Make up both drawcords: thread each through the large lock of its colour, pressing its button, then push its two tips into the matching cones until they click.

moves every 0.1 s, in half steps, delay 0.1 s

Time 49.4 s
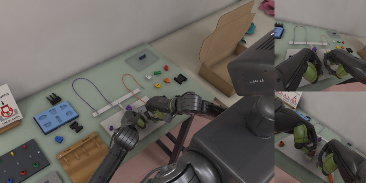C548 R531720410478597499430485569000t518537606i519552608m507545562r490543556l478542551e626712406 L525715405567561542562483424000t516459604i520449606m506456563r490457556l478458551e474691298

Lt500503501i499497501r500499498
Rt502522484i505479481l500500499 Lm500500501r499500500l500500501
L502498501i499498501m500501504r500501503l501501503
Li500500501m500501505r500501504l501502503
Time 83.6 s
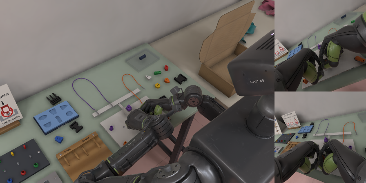C548 R524715402446560441437518576000t518541605i520551607m506545563r490543556l478542551e630717390 L520720400503598517568511428000t517464606i519448608m507456563r490459557l478459551e481695324

L490498493500514500500
L485498489e475482476
L483498484500504500500t501493497i501506496r500499500
L481504483i501505497
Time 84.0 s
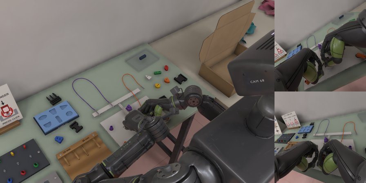C548 R524715402446560441437518576000t518541605i520551607m506545563r490543556l478542551e630717390 L518721399504598517563511424000t518461605i519450607m507455563r490458556l478458551e478693320

L481508483t501494498i501506497
L486508487
Lt501493497i501506496
L500502500
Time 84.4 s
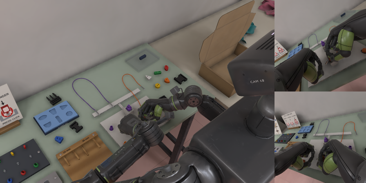C548 R524715402446560441437518576000t518541605i520551607m506545563r490543556l478542551e630717390 L514722395504599517563511423000t518461606i519450608m507455563r490457556l478459551e475691314

hold
Lt501496499i501503498m500499498r499499498l500499499
R500498500 Lt500498500i500502499m500500501r499500500l500500501
Lm500501503r500501502l501501502
